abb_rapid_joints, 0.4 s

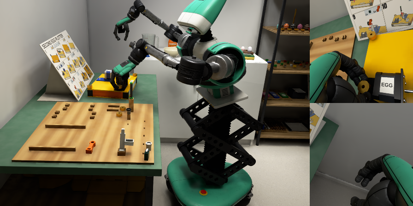R joints 135 86 -84 112 -102 96 -136, 481 -420 1053, 0 0 -100, 92 -39 0, 26, tips 15 26 124, 24 68 125, 7 67 125, -10 40 66, -22 39 59. L joints 114 44 -88 117 62 -84 91, 549 74 916, 4 -16 -99, -97 -24 0, 17, tips 15 -30 124, 23 -63 124, 6 -61 123, -10 -41 60, -21 -40 55. Torso joints 139. Base. Camera 684 1410 1378, -21 -90 -38, -98 21 3
T_ROB_R: MoveAbsJ [134.8,86.0,-84.1,112.2,-102.3,96.4,-135.9], vmax, fine, tool0;
T_ROB_R: g_MoveTo 26.4;
T_ROB_R: Set_thumb [14.9,26.0,124.5];
T_ROB_R: Set_index [23.5,67.6,125.0];
T_ROB_R: Set_middle [6.7,67.2,125.2];
T_ROB_R: Set_ring [-9.7,40.2,65.8];
T_ROB_R: Set_little [-21.7,38.9,59.2];
T_ROB_L: MoveAbsJ [113.6,43.7,-88.0,116.7,62.1,-83.8,91.1], vmax, fine, tool0;
T_ROB_L: g_MoveTo 16.9;
T_ROB_L: Set_thumb [14.6,-30.1,123.9];
T_ROB_L: Set_index [22.8,-62.8,124.1];
T_ROB_L: Set_middle [5.7,-61.1,123.5];
T_ROB_L: Set_ring [-9.7,-40.5,60.3];
T_ROB_L: Set_little [-20.7,-39.9,54.6];
Set_torso [139.1];
Set_base [0.0,0.0,0.0];

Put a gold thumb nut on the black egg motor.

T_ROB_R: MoveAbsJ [134.7,85.9,-84.2,112.0,-102.4,96.3,-135.9], vmax, fine, tool0;
T_ROB_R: Set_thumb [15.0,25.6,124.5];
T_ROB_R: Set_ring [-9.7,40.3,65.9];
T_ROB_R: Set_little [-21.5,38.9,59.3];
T_ROB_L: MoveAbsJ [107.6,50.6,-82.5,106.3,89.9,-60.7,22.9], vmax, fine, tool0;
T_ROB_L: g_MoveTo 1.6;
T_ROB_L: Set_thumb [16.2,-46.3,118.6];
T_ROB_L: Set_index [22.4,-59.0,123.0];
T_ROB_L: Set_middle [5.7,-57.5,122.1];
T_ROB_L: Set_ring [-9.7,-41.0,57.5];
T_ROB_L: Set_little [-20.8,-40.2,52.0];
Set_base [0.1,0.0,0.0];
